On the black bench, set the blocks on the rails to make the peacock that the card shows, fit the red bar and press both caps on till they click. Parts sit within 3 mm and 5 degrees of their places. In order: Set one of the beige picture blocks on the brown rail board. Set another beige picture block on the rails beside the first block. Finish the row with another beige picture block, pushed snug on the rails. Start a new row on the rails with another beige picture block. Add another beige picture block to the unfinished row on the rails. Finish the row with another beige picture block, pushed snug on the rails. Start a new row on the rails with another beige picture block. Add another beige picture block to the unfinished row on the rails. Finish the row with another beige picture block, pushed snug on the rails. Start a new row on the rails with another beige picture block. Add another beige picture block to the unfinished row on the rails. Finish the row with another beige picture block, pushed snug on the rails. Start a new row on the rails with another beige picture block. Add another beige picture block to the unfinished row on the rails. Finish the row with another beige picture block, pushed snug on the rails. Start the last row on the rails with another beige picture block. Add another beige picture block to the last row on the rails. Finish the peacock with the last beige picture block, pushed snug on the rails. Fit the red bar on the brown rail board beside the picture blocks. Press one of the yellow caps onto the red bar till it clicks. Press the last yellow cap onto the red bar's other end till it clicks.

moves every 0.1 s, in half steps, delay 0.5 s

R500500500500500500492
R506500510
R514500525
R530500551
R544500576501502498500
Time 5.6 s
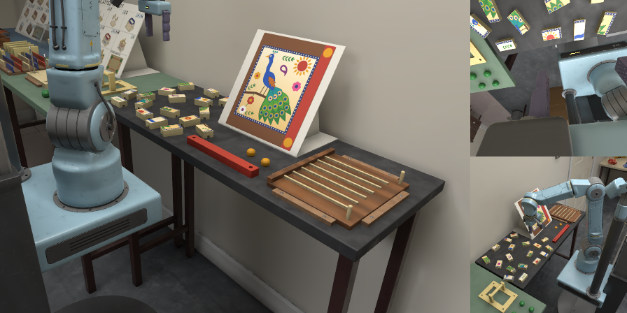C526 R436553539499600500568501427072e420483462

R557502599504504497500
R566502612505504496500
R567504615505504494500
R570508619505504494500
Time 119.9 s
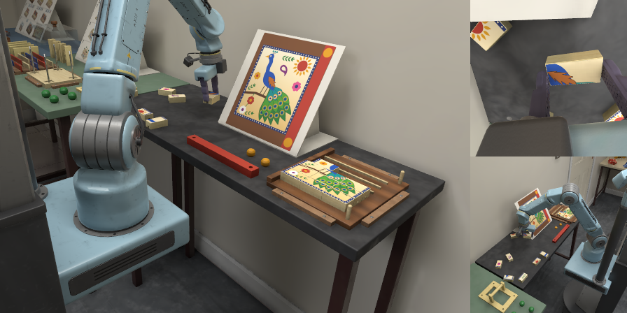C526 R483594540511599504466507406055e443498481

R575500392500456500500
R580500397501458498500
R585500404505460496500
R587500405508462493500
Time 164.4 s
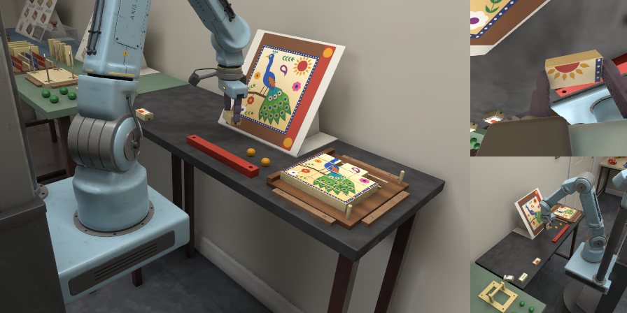C526 R495595498500600500540500408055e450489461

R601500417505484489500
R604500425505486489500
R605500426507486490500
R609500428506486492500
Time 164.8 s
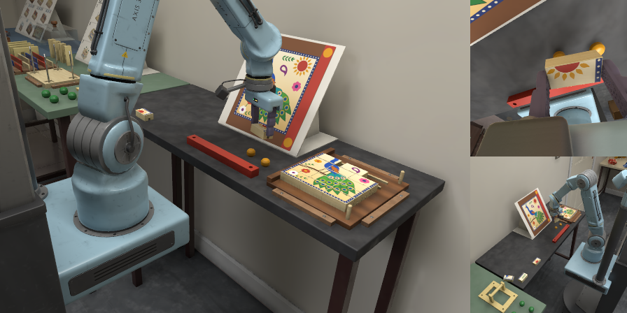C526 R514595477502600501552500415055e458488454

R611502433503490495500
R611504442501492498500e581540492
R611506445501494498500
R595512454
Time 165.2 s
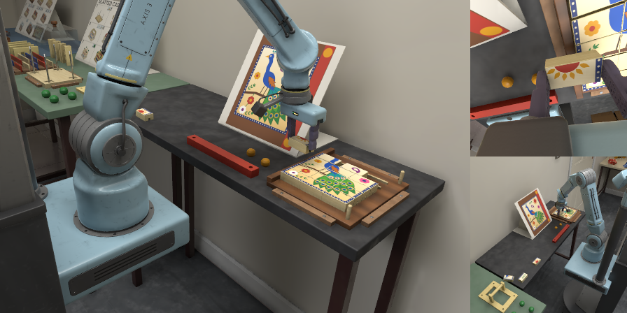C526 R536595460508599506562500422055e469491449

R576516465
R548518482
R524520492500500500500
R508514497
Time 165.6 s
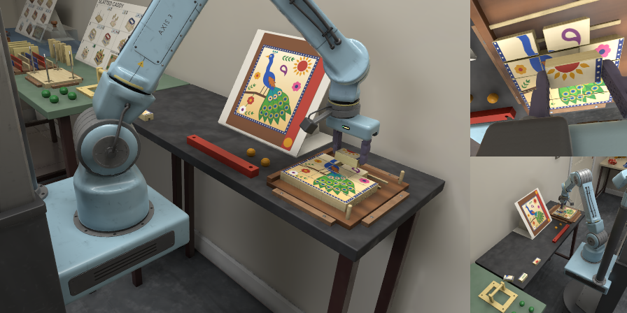C526 R560595446510599509568500427055e486497445

hold
hold
hold
R500508500
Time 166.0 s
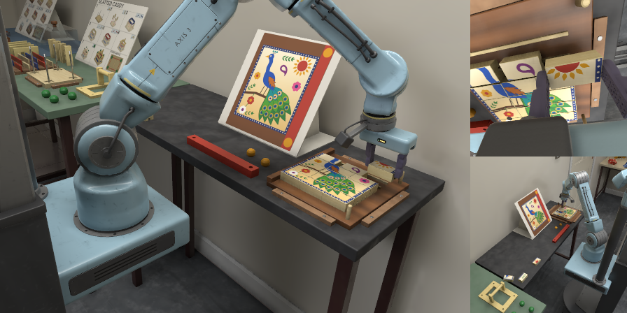C526 R574598439511599510569499427055e499506443

R500518500
R500522500
R498518499500502500500
R498516499
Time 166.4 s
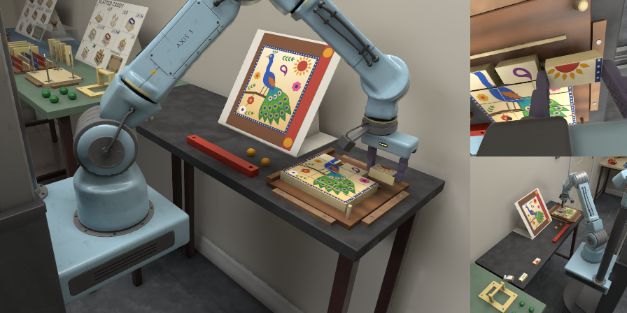C526 R574600439511599510569500427055e501507443

R497514501
R495510506
R489504512
R487502516
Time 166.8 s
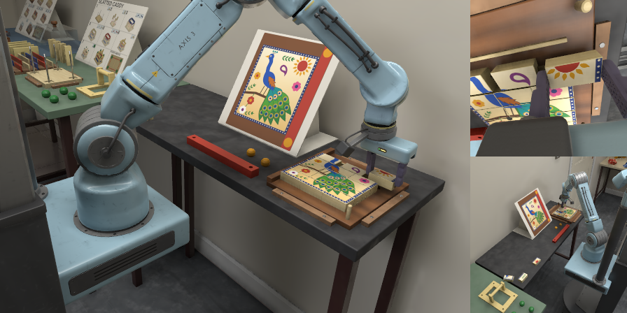C526 R575603439511599510568499427055e502508443

R488502514500500500510
R492502507500500500509
R496500503
hold
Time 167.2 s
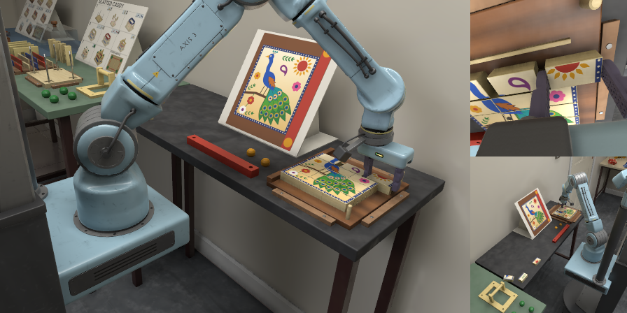C526 R574606440511599509568499427055e503509443

hold
hold
hold
R500494500506500505500
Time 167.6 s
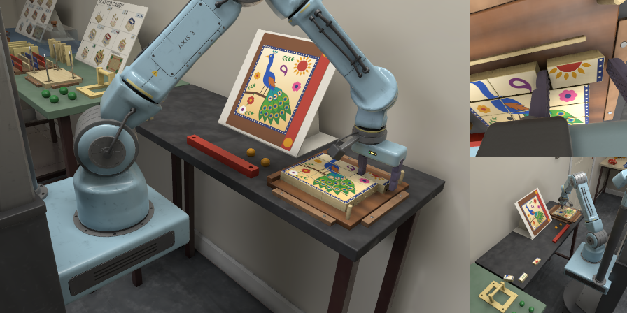C526 R571606442511599509568499427064e501508444

R500490500513500514500
R502486496519500519500
R500486500521500520500
R495488504515500514500
R489494512
R486498515
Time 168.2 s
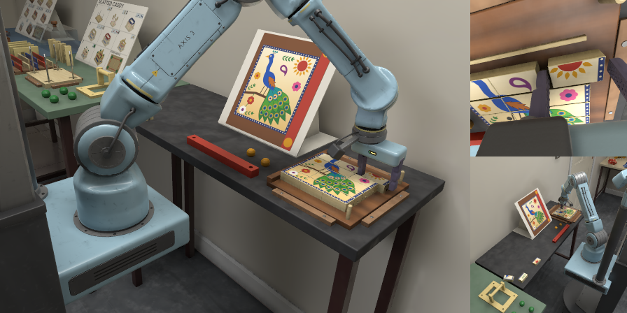C526 R571605442510599511568502427064e501508443

R486500515502500501500
R489500512
R494500508
hold
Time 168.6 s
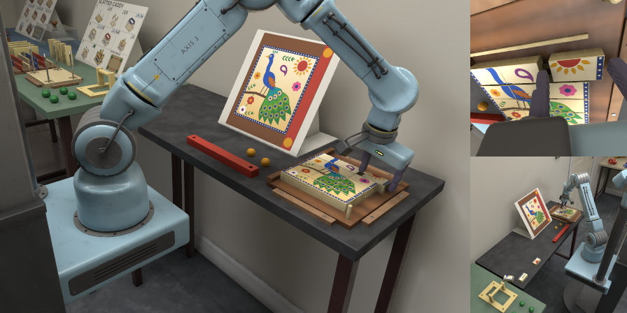C526 R571603442497597524567520428064e505510438

hold
R501500498
R505498496
R504488497
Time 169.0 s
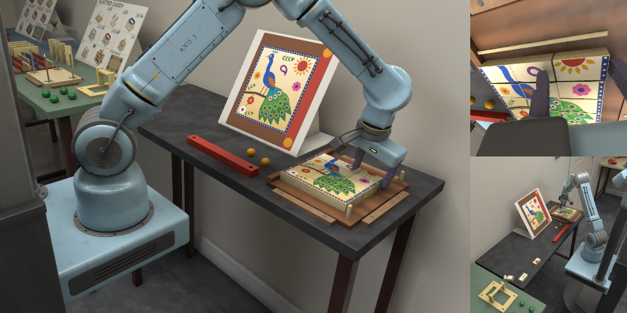C526 R568602445496597525567521428064e503509438

R497476501
R478474516
R459482535
R434488558e449466530
R414492575
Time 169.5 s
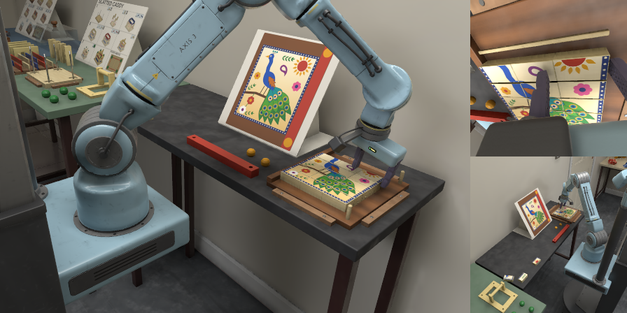C526 R568602445496597525567521428064e503509438

R403496585498500499500
R402498582
R397498587494498499500
R398500585489498499500
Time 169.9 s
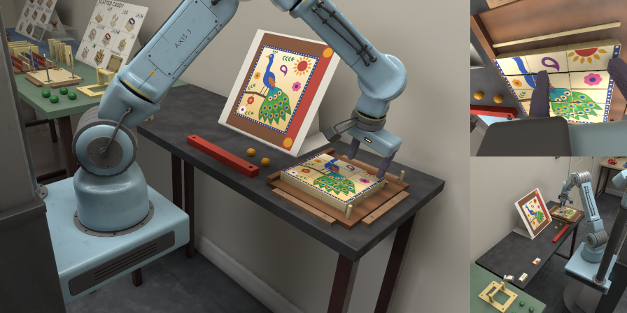C526 R564598449496597525567521428064e498505440

R397500587483498498500
R400500581481498497500
R397500582482488495500
R396500580482476495500
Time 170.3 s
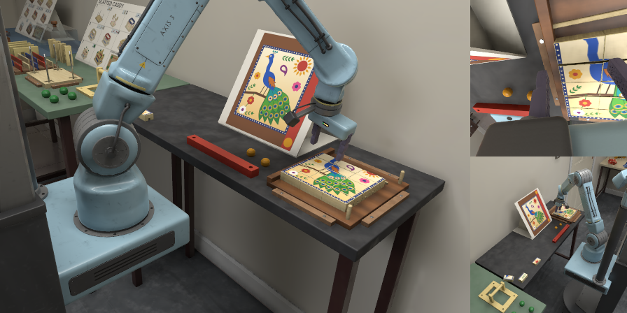C526 R544597466497597525567521428064e484496447

R396500577484466496500
R394500576487458498500
R394500576492450498500
R395500574496446498500
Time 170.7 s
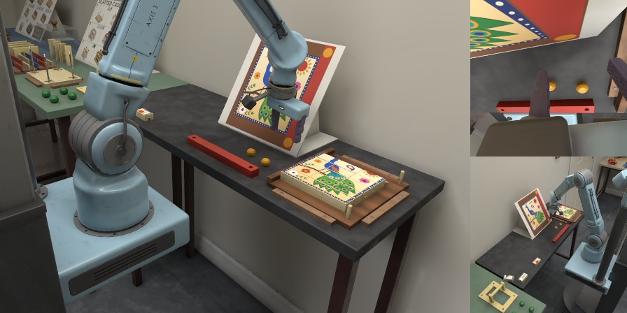C526 R522597484498599514568511427064e468492454

R392500575500440500500
R393500573502436501500
R397502569499434502500
R396502571499430502500
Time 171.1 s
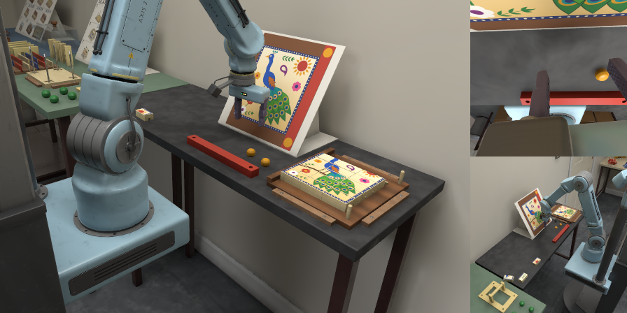C526 R499597501500600501583501445064e457490460

R398500571501430503500e473512536
R404500570502430501500e474516538
R403500572500432500500
R407502572500434500500
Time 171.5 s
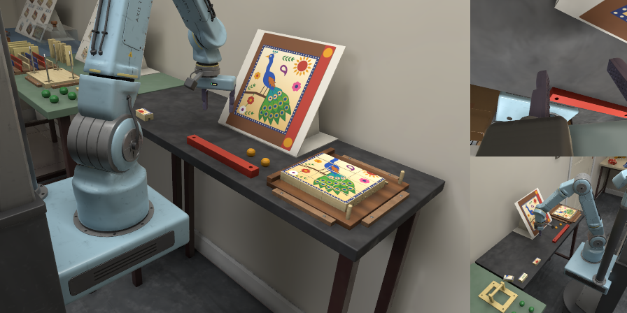C526 R476597516501600500599499485064e450490464

R408502574500438500500
R407502576501442503500
R409502577501446503500
R410502580500452500500
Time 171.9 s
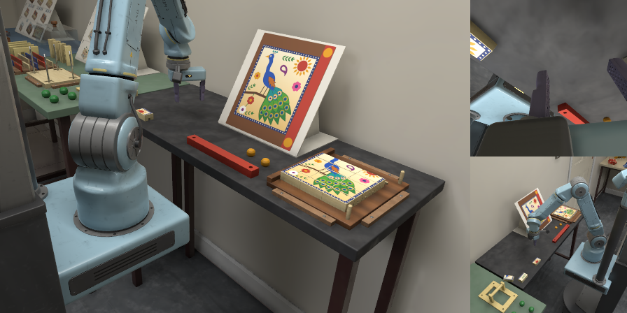C526 R454597532500600500593500537064e444493472

R406504582500460500500
R407508581502468501500
R422514568502482501500
R432520557500492500500
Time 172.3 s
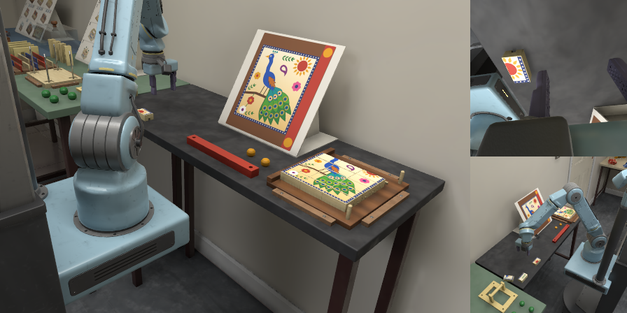C526 R434597548500600500565500576064e440499483

R459524537
R479524519
R495514506
R499506502
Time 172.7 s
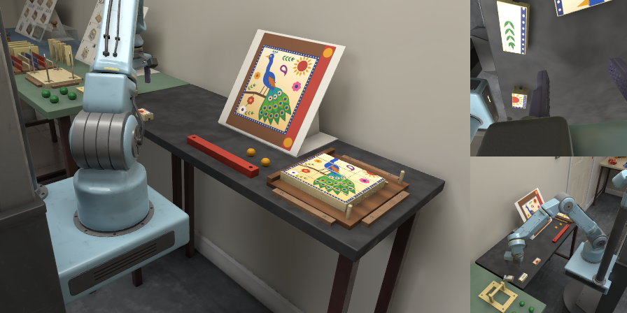C526 R415598565500600500539500592064e433509496

hold
hold
R504512497
R505524496502502501500
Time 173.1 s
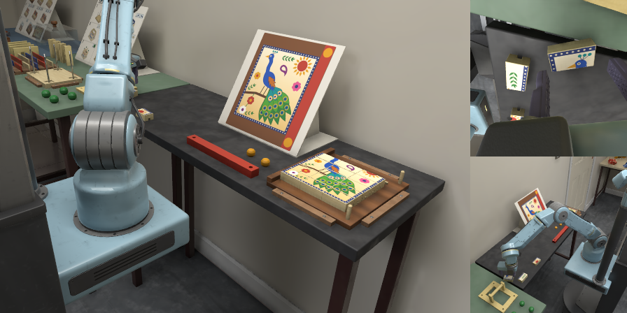C526 R404602573500600499535501594064e428518504

R502530496
R501526498
R500516500
hold
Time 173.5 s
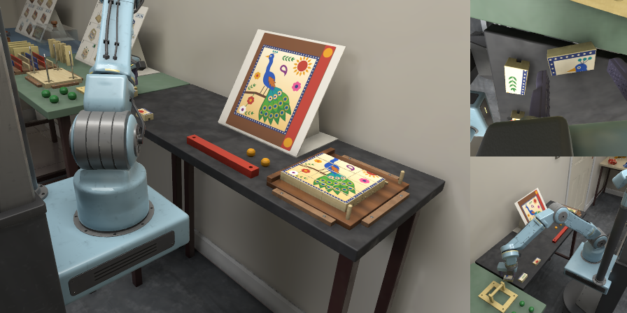C526 R404603574500600500535500593064e428519504

hold
R500500500500500500460
R500500500500500500460
R500500500500500500460
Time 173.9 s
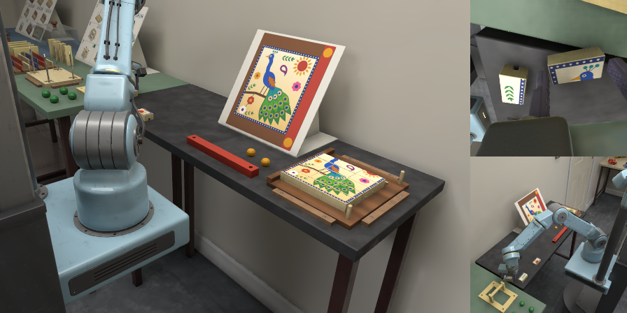C526 R405608573500600500536500593064e428520505

R500500500500500500490
R500500500500500500490
R500500500500500500490
hold
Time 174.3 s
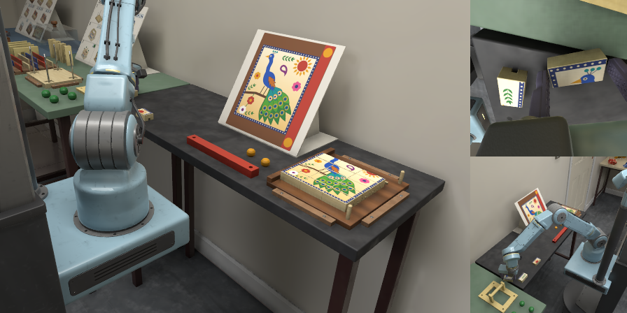C526 R405609573500600500536500593061e428520506

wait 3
R500484500
R501466498
R513448488
R528444476500504500500
R554452456498512499500
